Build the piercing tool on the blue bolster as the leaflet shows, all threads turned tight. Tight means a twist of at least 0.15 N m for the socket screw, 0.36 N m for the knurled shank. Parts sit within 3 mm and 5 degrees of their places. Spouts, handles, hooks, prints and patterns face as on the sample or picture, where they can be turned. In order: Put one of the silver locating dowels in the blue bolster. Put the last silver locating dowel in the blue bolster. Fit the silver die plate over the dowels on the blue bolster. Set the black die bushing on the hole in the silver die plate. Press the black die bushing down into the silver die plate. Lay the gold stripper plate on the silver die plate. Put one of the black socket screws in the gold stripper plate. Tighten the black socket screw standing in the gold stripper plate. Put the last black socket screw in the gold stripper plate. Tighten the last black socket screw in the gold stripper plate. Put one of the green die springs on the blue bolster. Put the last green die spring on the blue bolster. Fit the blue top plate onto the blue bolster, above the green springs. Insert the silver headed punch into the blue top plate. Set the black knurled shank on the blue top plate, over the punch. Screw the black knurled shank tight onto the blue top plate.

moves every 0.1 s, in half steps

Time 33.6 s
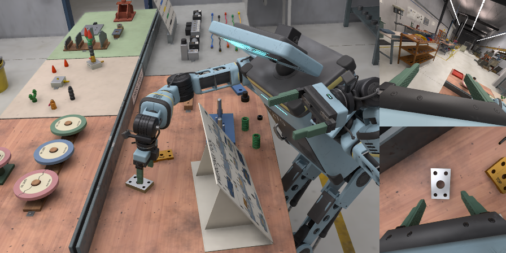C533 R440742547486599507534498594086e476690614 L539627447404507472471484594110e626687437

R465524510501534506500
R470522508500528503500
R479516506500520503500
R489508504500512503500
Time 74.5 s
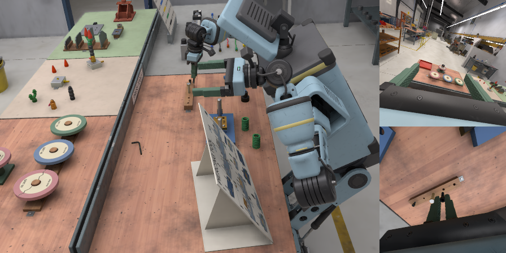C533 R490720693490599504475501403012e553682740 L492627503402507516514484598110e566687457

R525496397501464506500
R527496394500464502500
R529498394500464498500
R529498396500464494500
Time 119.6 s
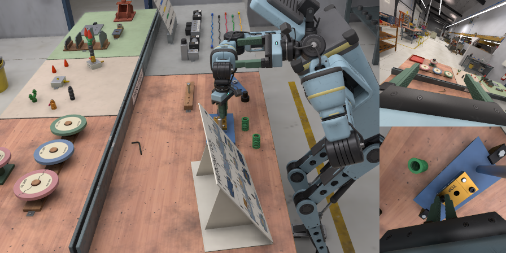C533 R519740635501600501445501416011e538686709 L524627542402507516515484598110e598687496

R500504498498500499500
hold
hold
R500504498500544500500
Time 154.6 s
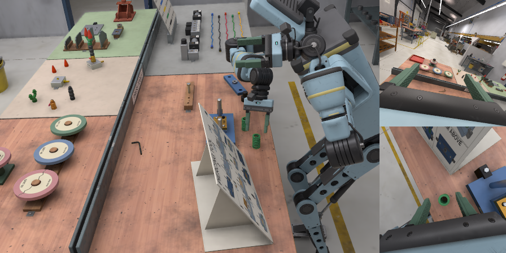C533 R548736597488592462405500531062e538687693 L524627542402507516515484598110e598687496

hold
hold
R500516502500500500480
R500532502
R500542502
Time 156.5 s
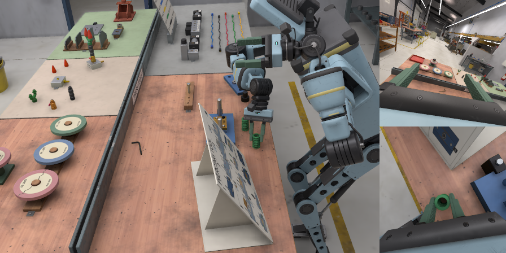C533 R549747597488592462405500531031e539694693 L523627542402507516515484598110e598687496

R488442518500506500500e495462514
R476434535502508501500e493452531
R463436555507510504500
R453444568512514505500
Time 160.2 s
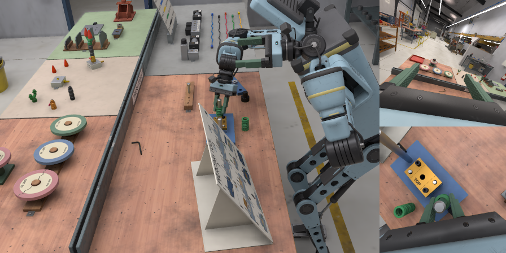C533 R515741646478592466416500554031e546693739 L524627542402507516515484598110e598687496

R500502502500500500513
hold
R500500500
hold
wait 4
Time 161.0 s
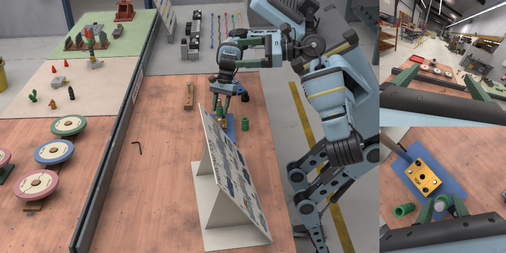C533 R515741646478592466416500554044e546693739 L524627542402507516515484598110e598687496

R500480500e498482499
R500460500
R500432500
R500414500
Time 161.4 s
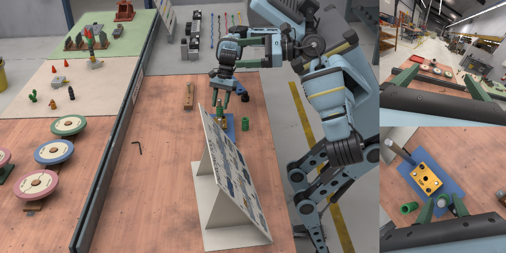C533 R515732646478592466416500554044e546688739 L524627542402507516515484598110e598687496

R500412500502500500500
R502428500502500500518
R509450494502500500500
R520474489506502499500
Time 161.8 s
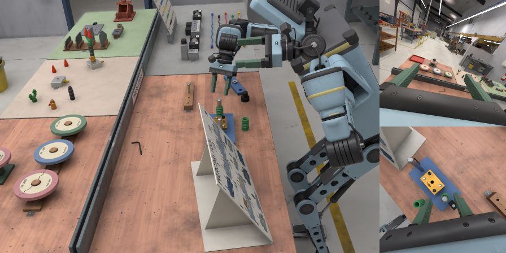C533 R516717646479592467416500554060e545680737 L524627542402507516515484598110e598687496

R540500479515506502500
R560518468520506505500e483472451
R574528458511502501500e485484448
R581530454499498496500
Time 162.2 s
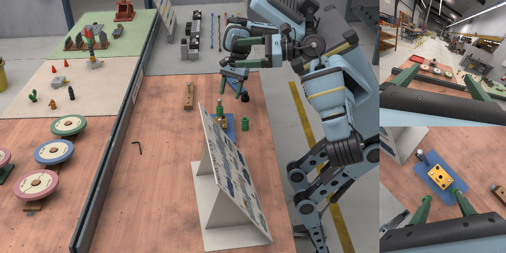C533 R527719639476594477418493556062e542675728 L524627542402507516515484598110e598687496

R573538456492496492500
R561546464490496492500
R538556478495498495500
R520560489499498496500
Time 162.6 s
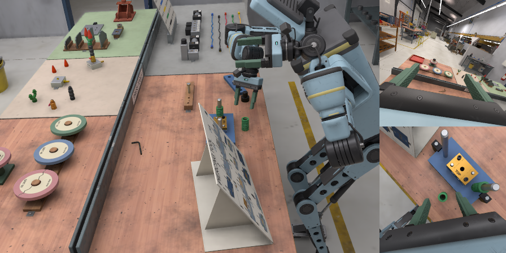C533 R540729631481594472416499555062e540682723 L524627542402507516515484598110e598687496

R507548496
R500530500
hold
hold
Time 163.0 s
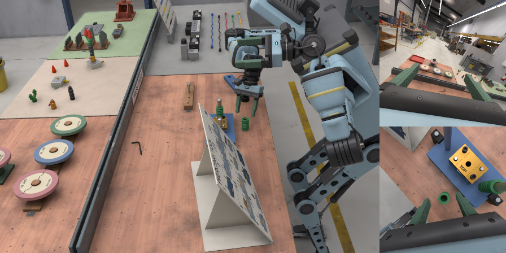C533 R541736631482594472416500554062e540687722 L524627542402507516515484598110e598687496

R500500500
hold
R500504500500500500480
R500516500
R500530500
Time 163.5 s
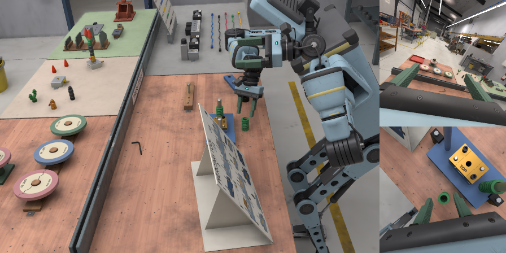C533 R541737631482594472416500554043e540688722 L524627542402507516515484598110e598687496

R500540500
R500544500
R500538500
R500526502e501508504
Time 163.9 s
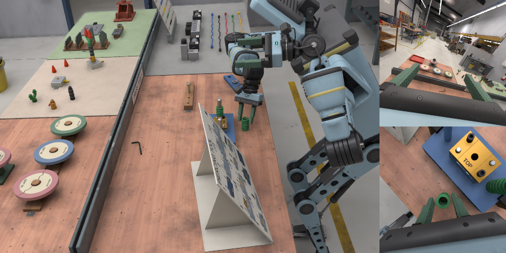C533 R541746631482594472416500554042e540693722 L524627542402507516515484598110e598687496

R500514500
R500504500
hold
R500500500500500500477
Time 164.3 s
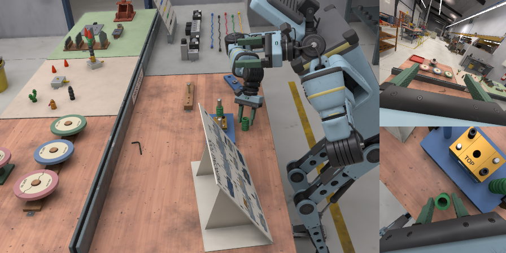C533 R542748631482594472416500554042e541693723 L524627542402507516515484598110e598687496

hold
hold
hold
hold
hold
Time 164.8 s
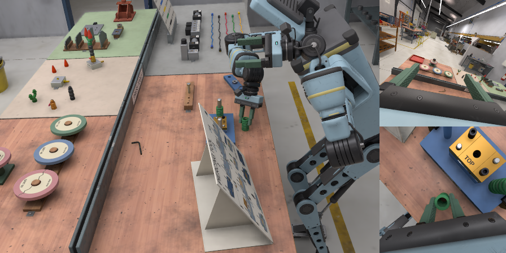C533 R542748631482594472416500554031e541693722 L524627542402507516515484598110e598687496

R498476500
R496452499
R484434488502500501500
R468424473503502503500
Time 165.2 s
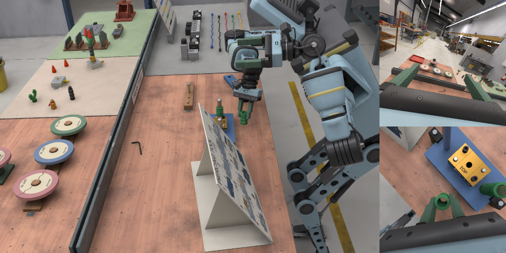C533 R539737629481594473416499555031e540688721 L524627542402507516515484598110e598687496

R453418461505504505500
R442422453508504508500
R439422448
R439422448499502504500
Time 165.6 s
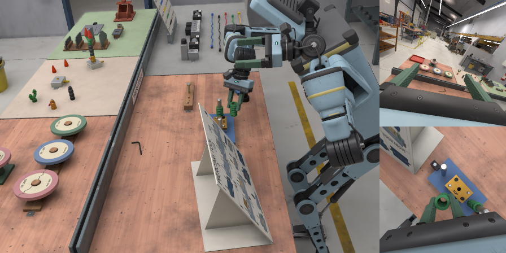C533 R526720619477595477418494556031e538677709 L524627542402507516515484598110e598687496

R441424449494500500500
R446428450493496496500
R456446456494496493500
R464470466497498495500
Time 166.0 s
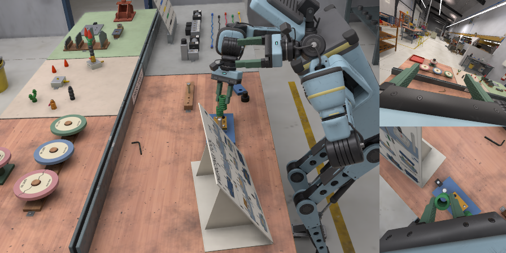C533 R515707609481594473416499555031e539671698 L524627542402507516515484598110e598687496

R476506477
R487538489498500500500
R495544495
R498532500
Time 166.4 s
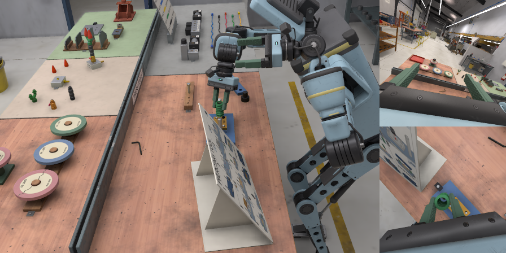C533 R512713606482594472416500555031e539674695 L523627542402508516515484598110e598687496

R500516500
hold
hold
hold
R500508502
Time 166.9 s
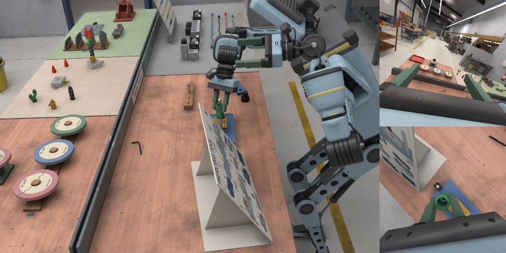C533 R512715606481594472416500555031e538675696 L524627542402507516515484598110e598687496

R500520502
R500532500
R498542500
R498550500
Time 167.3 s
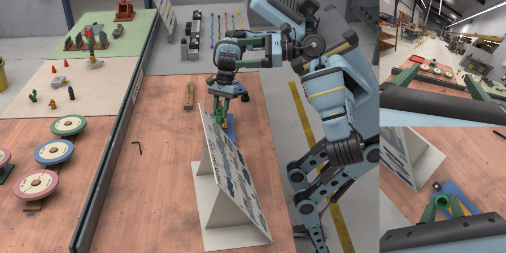C533 R512723607481594472416500555031e538679696 L524627542402507516515484598110e598687496

R500556500
R502558500
R502556501
R500548502e500522502
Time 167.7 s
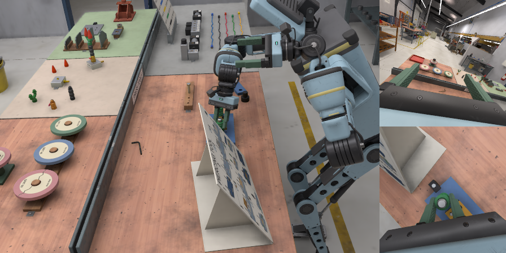C533 R513735607482594472416500555031e538686697 L524627542402507516515484598110e598687496

R500540500e500514502
R500530500
R500518500
R500506500
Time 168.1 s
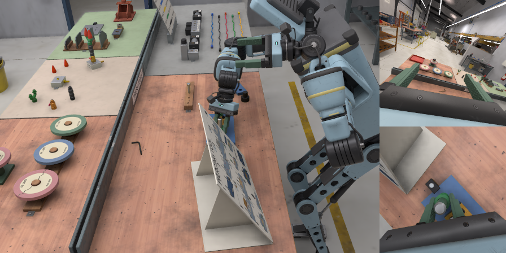C533 R513741607481594472416500555031e538689697 L524627542402507516515484598110e598687496

hold
hold
R500502500500500500513
hold
hold
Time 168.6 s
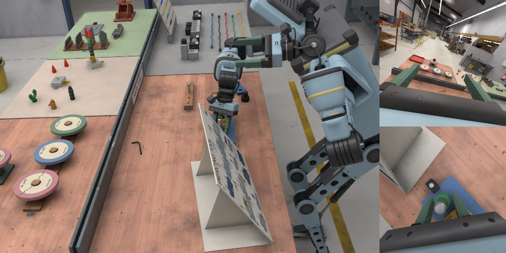C533 R513741607482594472416500555044e538689697 L524627542402507516515484598110e598687496

hold
hold
R500498500
hold
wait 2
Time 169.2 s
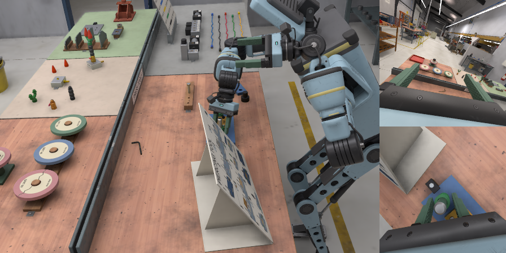C533 R513741607481594472416500555044e538689697 L524627542402507516515484598110e598687496

R500478500
R500452500
R500424500
R500406500500498500536
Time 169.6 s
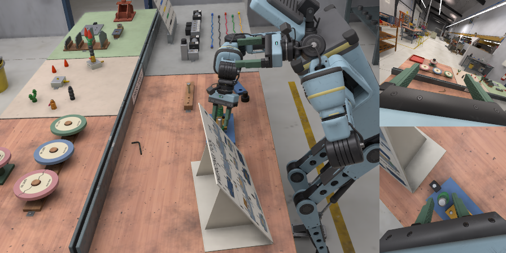C533 R513728607481594472416500555044e538684697 L524627542402507516515484598110e598687496

R502410510500494500500
R506430525502488500500
R510462555502486501500
R515490581505486503500
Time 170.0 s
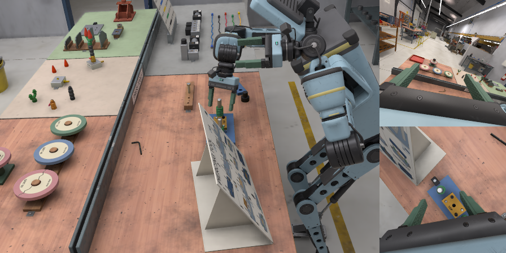C533 R514716615483594472412498547080e538676703 L524627542402507516515484598110e598687496

R517506599508486506500
R519512607511486510500
R520514610516488512500
R518514609518490514500
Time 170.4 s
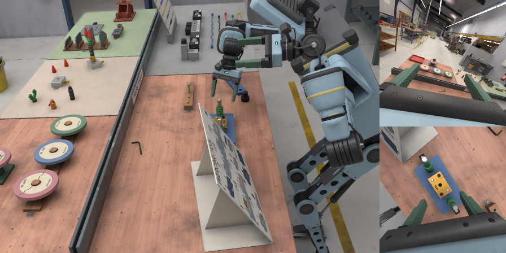C533 R519718638478595478408487538080e540677723 L524627542402507516515484598110e598687496

R518514611520488513500e528488586
R518516611519488510500e534488584
R520514610516486506500
R520514609513486503500
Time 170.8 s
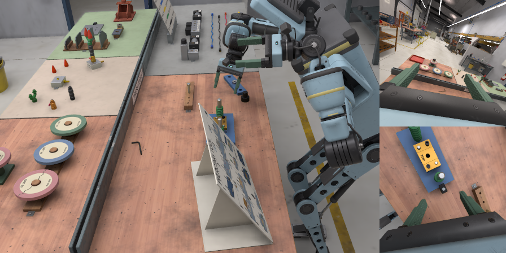C533 R523721662473595488406476526080e548675742 L524627542402507516515484598110e597688496

R522516608515484500500
R522514608515484500500
R524514608515484494500
R524514608513482488500e568506571
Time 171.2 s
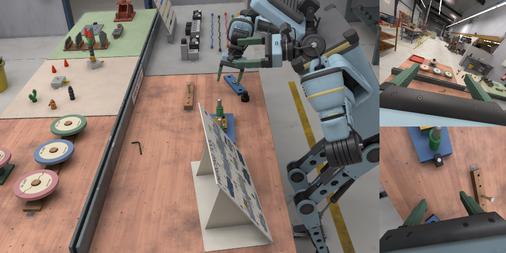C533 R528724686476597494403477512080e561678761 L524627542402507516515484598110e597688496

R525514605508480483500e579506575
R527514605499478482500e591512572
R526512603491478480500e600514567
R526514601484478479500
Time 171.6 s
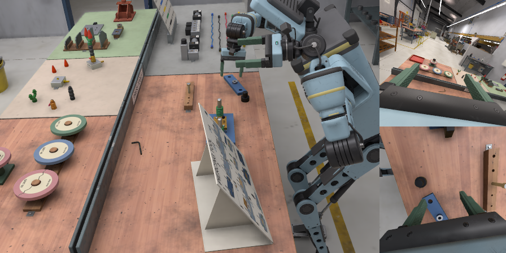C533 R534727709491599488401491496080e580680776 L524627542402507516515484598110e597687496

R526514601479476481500
R525514599479476483500
R523518591484480488500
R520528579490482492500
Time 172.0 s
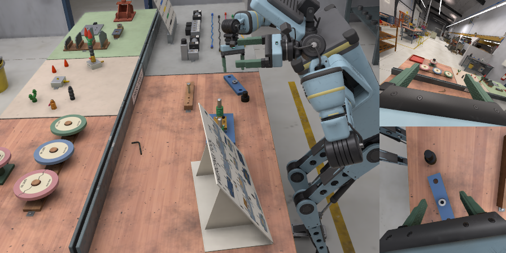C533 R540731729505596474402500481080e600683784 L524627542402507516515484598110e597687496

R514546554497484497500
R507558527500486498500
R501552510
R499534502
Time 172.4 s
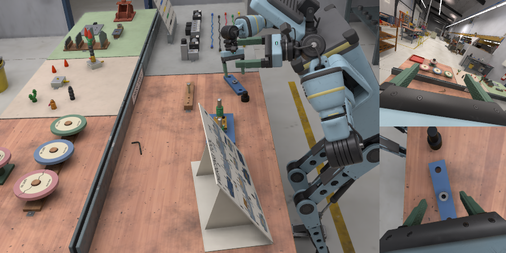C533 R541742735509596473404501473080e605685785 L523627542402507516515484598110e597687496

R500516500
hold
hold
R500514498500500502480
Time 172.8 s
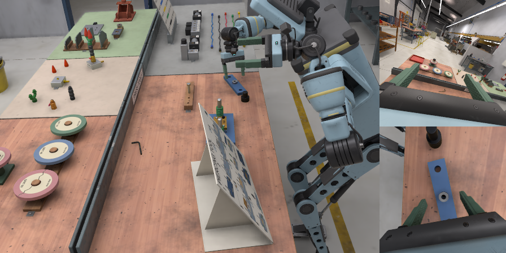C533 R541743735508596473404501473080e605686785 L524627542402507516515484598110e597687496

R500530498
R502542500
R500544500
R500536500
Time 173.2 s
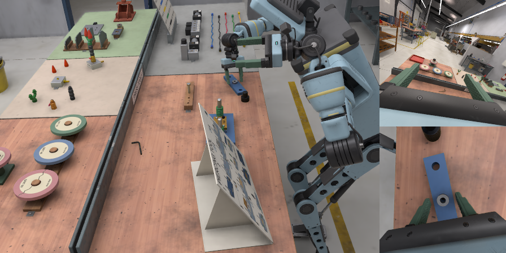C533 R542752735508596473404501473060e604688785 L524627542402507516515484598110e597687496

R500526500
R500514500
hold
hold
R500498500500500500477
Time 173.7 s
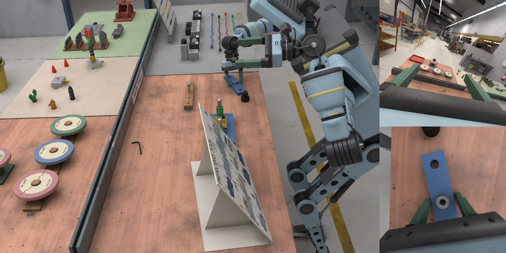C533 R542755735508596474404501473060e604688785 L524627542402507516515484598110e597687496

hold
hold
R500500500
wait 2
R500480498
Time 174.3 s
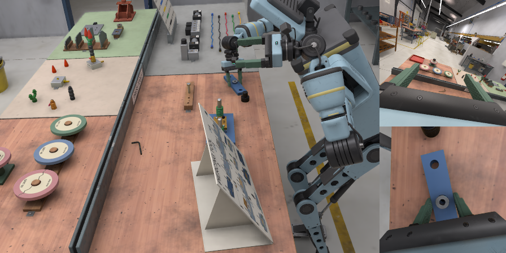C533 R542754735508596474404501473050e604688785 L524627542402507516515484598110e597687496

R499458494500502500500
R491430473500506500500
R488412452500506500500e469484493
R482414430500506500500e451482488
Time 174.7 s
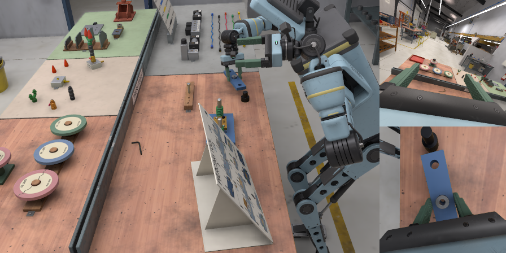C533 R540743730508596474403501477050e601686784 L524627543402507516515484598110e597687496

R480428421500506500500e437482481
R478436415498506500500e432484476
R478436415498506500500e428482471
R479438412498506500500e430482468
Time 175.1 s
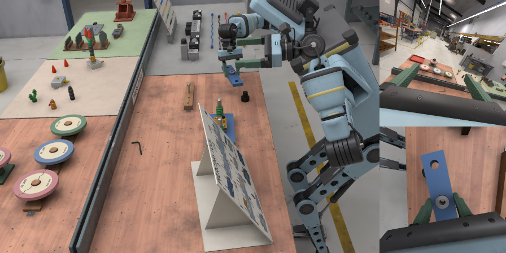C533 R535729712506596473402501482050e587683779 L523627542402508516515484598110e598687496

R479440410498508500500e425476459
R479444410500508500500e426476455
R478450408500506502500e427474449
R478454407498506500500e429472442
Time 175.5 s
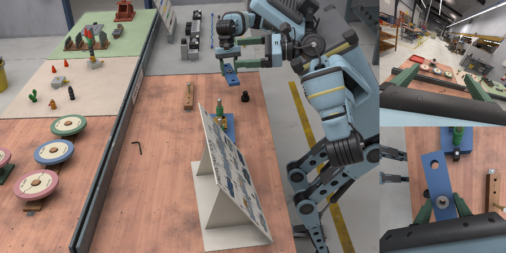C533 R530719692504596474401501487050e570678769 L523627542402507516515484598110e598687496

R477458405498508500500e432470435
R477460403498508500500e434472430
R479466402498506500500e439476425
R477472403498506500500e445476421
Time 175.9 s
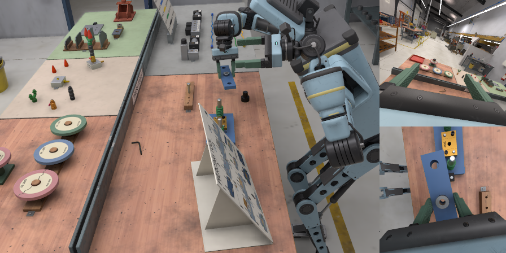C533 R525712671503596473400501493050e556672754 L523627542402508516515484598110e598687496

R476476401500506500500e449476416
R476480401500506500500e455478414
R476484401499508502500e461484411
R476488401499508502500e466486408
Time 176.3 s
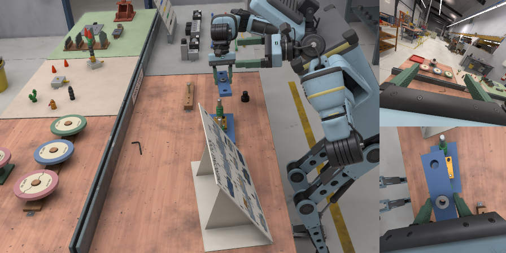C533 R519709649501596473400501499050e545668734 L523627542402508516515484598110e598687496

R477494403498506500500e472488408
R479502412498506500500e479496417
R482514430498506500500e485506436
R487534458498506500500e491514463
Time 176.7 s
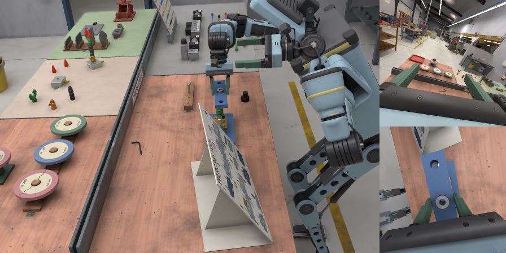C533 R515711629500596473400501503050e540668716 L523627542402508516515484598110e598687496

R493548481e494522485
R497544497500502502500
R501526504
R501508504
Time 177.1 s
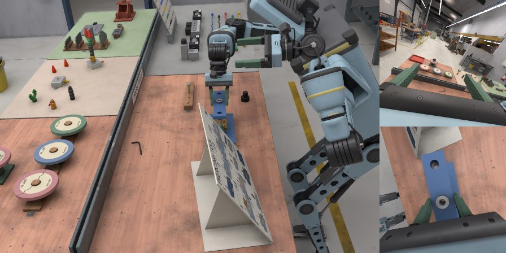C533 R514721626499596473400500506050e539672714 L523627542402508516515484598110e598687496

hold
hold
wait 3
R500490502
hold
